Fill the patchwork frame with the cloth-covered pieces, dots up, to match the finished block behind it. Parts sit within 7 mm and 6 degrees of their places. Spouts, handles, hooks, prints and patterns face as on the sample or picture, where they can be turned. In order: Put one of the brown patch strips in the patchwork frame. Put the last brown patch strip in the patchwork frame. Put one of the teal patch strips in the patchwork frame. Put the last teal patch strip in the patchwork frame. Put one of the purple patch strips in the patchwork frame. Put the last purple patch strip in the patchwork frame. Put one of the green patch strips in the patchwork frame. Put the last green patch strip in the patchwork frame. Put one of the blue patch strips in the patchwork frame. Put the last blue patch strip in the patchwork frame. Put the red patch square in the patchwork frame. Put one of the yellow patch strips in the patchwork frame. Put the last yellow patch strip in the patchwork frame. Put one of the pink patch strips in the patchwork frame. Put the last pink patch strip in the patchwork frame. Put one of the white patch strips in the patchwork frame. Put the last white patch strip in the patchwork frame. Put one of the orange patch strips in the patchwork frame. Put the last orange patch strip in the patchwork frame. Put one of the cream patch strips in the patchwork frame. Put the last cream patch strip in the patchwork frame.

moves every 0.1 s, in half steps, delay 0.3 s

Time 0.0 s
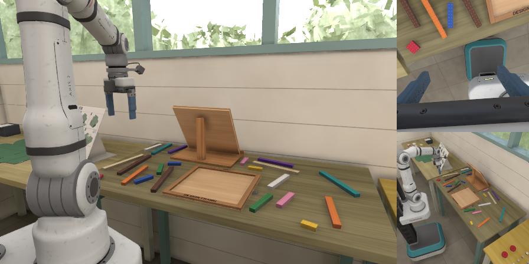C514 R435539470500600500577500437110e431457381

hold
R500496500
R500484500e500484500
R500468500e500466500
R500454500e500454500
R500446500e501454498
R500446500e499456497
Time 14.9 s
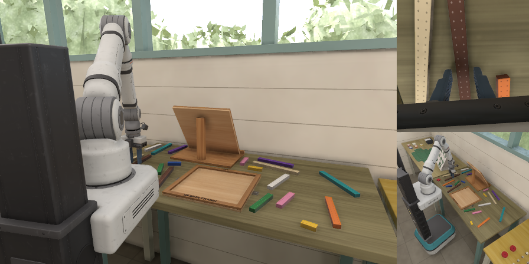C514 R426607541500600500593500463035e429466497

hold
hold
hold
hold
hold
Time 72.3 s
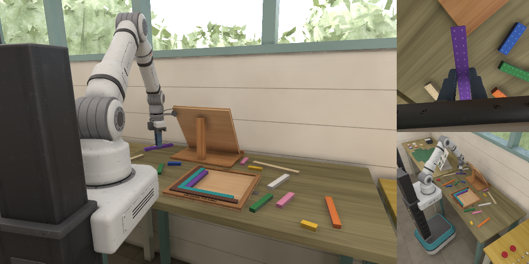C514 R451592557500600501547500411019e444463494

R563494407498526499500
R565496408498526499500
R564496410498526499500
R564496410500526500500
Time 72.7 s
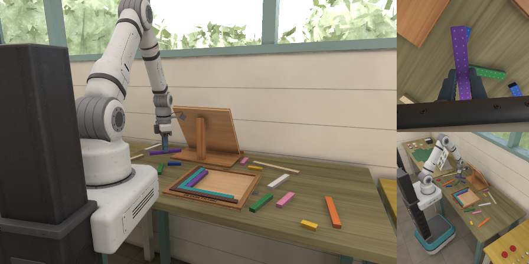C514 R462591537500600500528501404019e451455484

R564496410500526500500
R565498408498526499500
R565502408498526499500
R565504408498526499500
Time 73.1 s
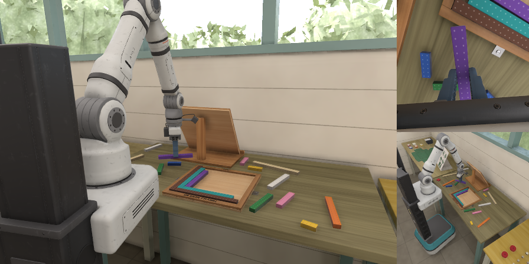C514 R476590515500600500507500400019e459450475

R562506409498528499500
R560510408498528499500
R557514406498526499500
R557518406500526500500
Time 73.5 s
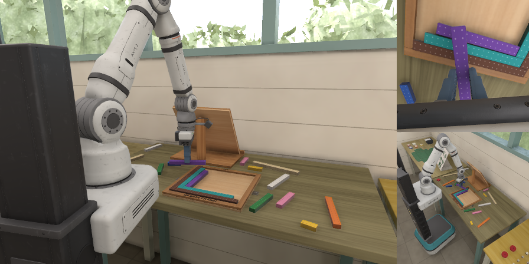C514 R490591496500600500488500401019e468447465

R554520414500524500500
R551520423498522499500
R537516445498516499500
R523512467498510499500
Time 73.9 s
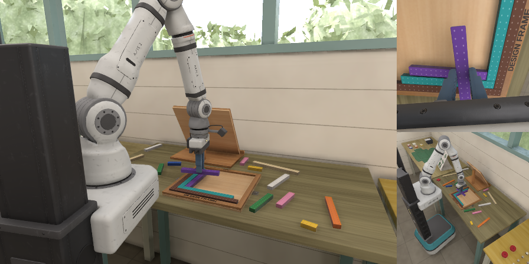C514 R502593477499600500469500405019e478447456

R511506486
hold
hold
hold
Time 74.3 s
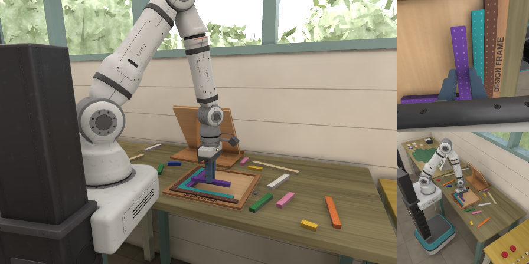C514 R510597465500600500457500410019e485449450

R500510500
R500520500500502500500
R500524500
R500522500
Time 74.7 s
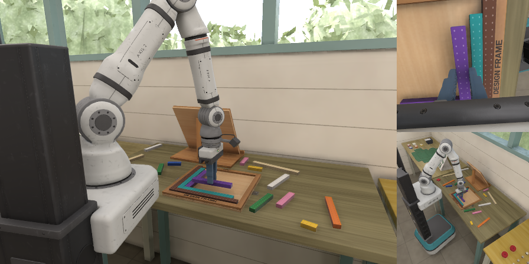C514 R510597464500600499457499410019e486450450

R498518499
R497514498
R492508497
R489504495
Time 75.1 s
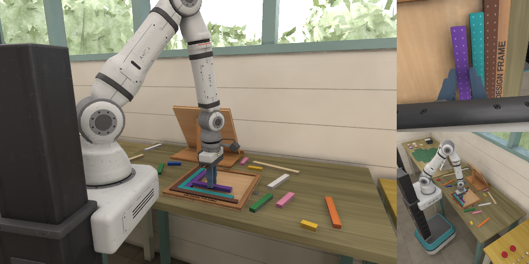C514 R510602464500600499456499410019e489453452

R489500495
R489500495
R496498500
R502500501500500500510
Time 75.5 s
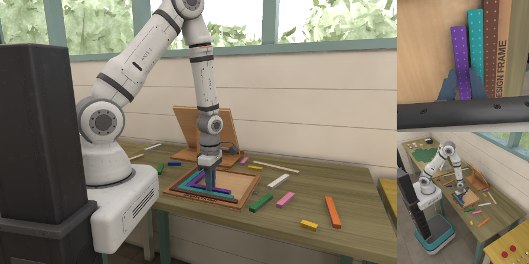C514 R509604464500600499456499410019e491454453

R502500501500500500508
hold
hold
hold
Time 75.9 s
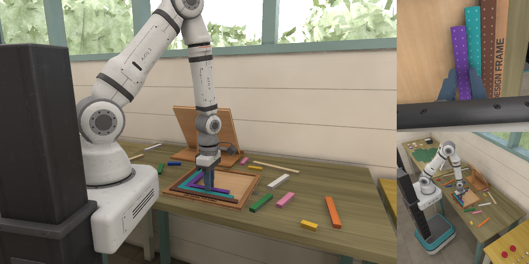C514 R508604463500600500457500410020e490454453

hold
R506480499499492502500
R510462495499480502507
R524460489500470500500
R531472484500464500500
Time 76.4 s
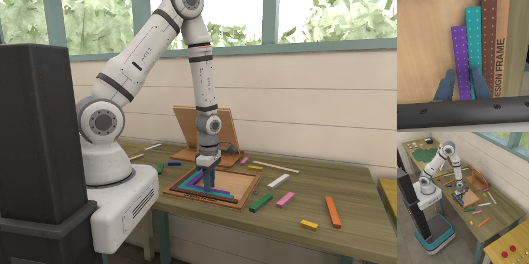C514 R508604464500600500457500410027e490454453

R542482482500460500500
R549488479500460500500
R552494478500460500500
R550498477500460500500
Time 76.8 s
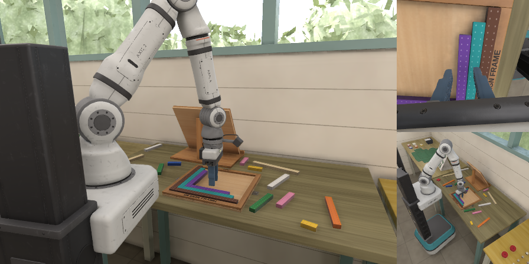C514 R512597462500600499474499403034e487450448

R550500477500460500500
R550500477500460500500
R552498478500460500500
R552496478500460500500
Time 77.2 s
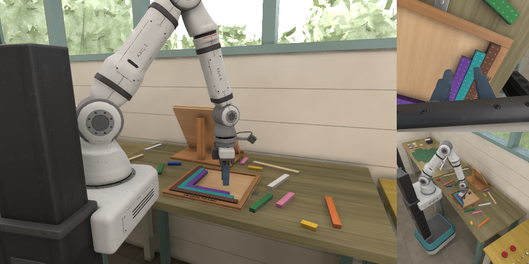C514 R522595457500600500503500400034e490450444

R550490477500460500500
R550486477498460499500
R551482475498460499500
R550484477500460500500
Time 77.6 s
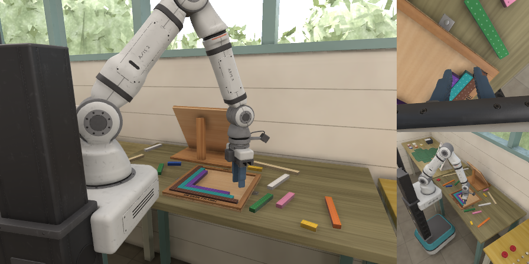C514 R533595453499600500532500405034e495452440

R546484479501460498500
R538488484501460498500
R525490490500466500500
R516494493500476500500
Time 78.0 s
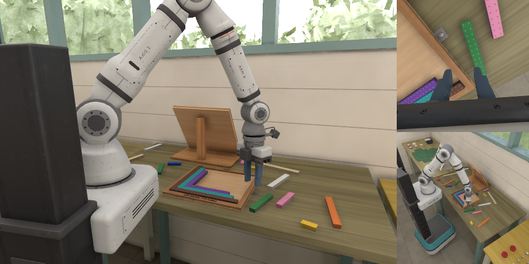C514 R544592448499600500558500418034e497453436

R509498496500486500500
hold
R500500500
hold
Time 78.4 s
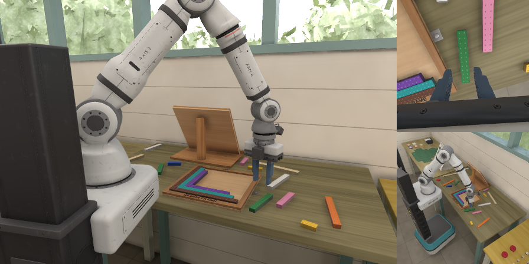C514 R550590445499600500576501435034e498454434

hold
hold
R498518499498502499500
R498538499498504499500
R497560501500506500500
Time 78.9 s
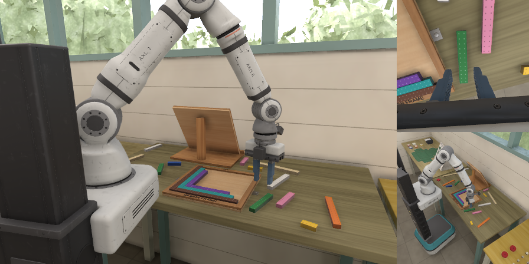C514 R550590445499600500577501437034e499454434

R500568500500506500500
R500560500
R500542500500502500500
R500522500
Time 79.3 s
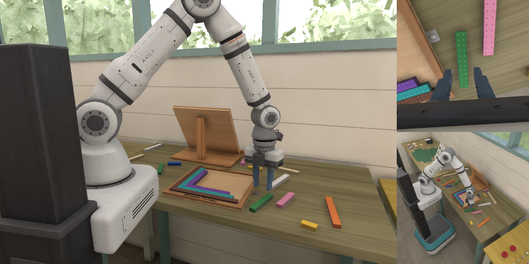C514 R550597445500600500576500435034e503458435

R500510500
R500504500
hold
hold
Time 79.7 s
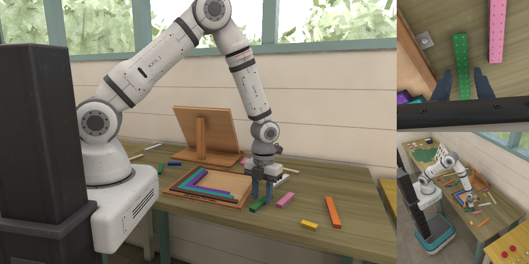C514 R550606445499600500574500433034e509465436

R500500500500500500466
hold
hold
hold
R500500500
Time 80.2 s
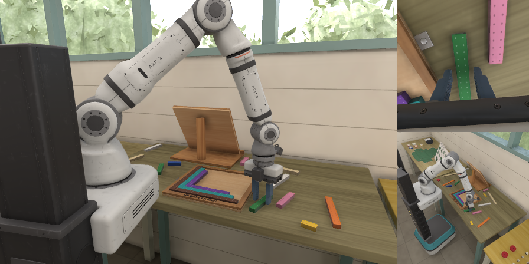C514 R550607445500600500574500433034e509465436

hold
hold
hold
R500488500
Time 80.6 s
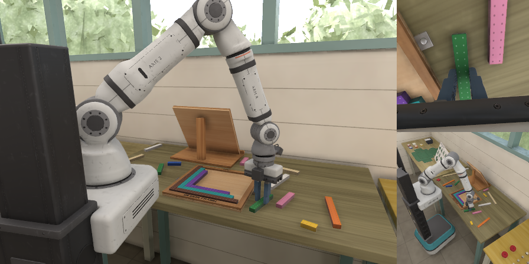C514 R550607445500600500574500433020e509465436

R499476502
R491466506500498500500
R484464514500496500500
R467464529500492500500
R453466544500490500500
R438474558500488500500
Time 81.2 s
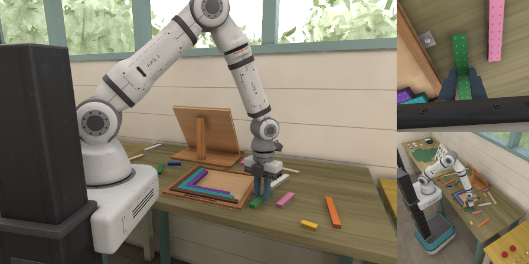C514 R549603446500600500575500434019e506462436

R431484565502488501500
R426492569502488501500
R426496569500490500500
R425500571500490500500
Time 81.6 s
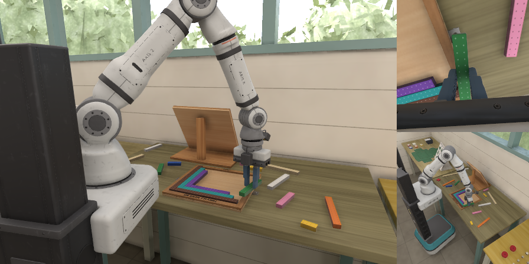C514 R540596454500600500579500439019e498455441

R428500570502490501500
R426502569501488503500
R427504567502488501500
R433506562500488500500
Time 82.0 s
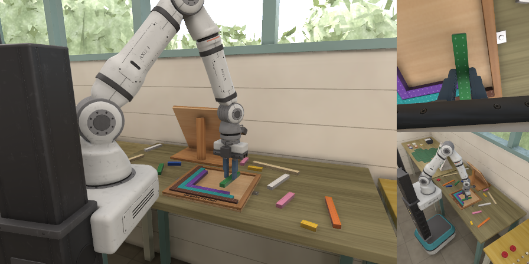C514 R525595468500600499584499445019e490452450

R444508552500490500500
R462506535502492501500
R477504521502494501500
R489502510
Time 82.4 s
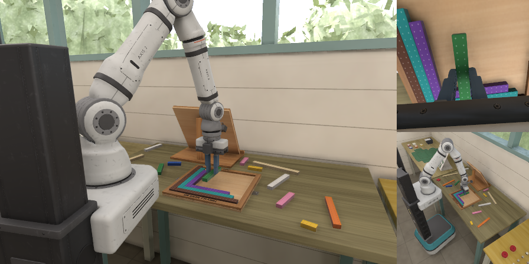C514 R511596481500600500587500451019e482451459

hold
hold
hold
R500510500
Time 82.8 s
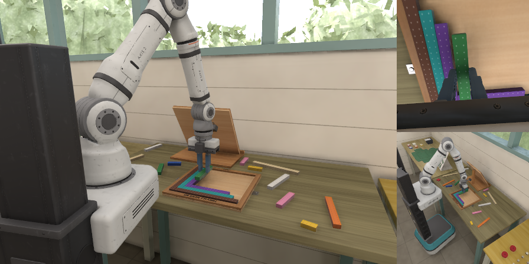C514 R504597487500600500590500456019e479452464

R502520501
R502526501
R502522501
R497518498
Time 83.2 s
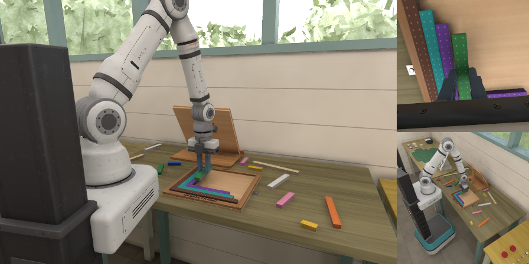C514 R504598488500600500590500456019e480452464

R496512500
R492508497
R489504495
R487500494
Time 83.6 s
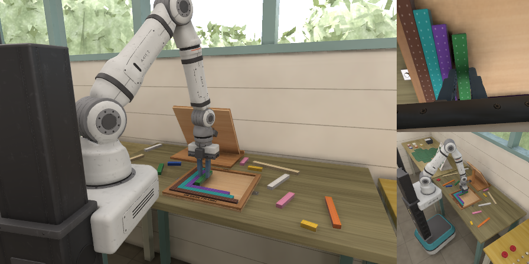C514 R504603488500600500590500456019e483456467

R489500495
R497500498
R502500501499500502510
R503500502499500502508
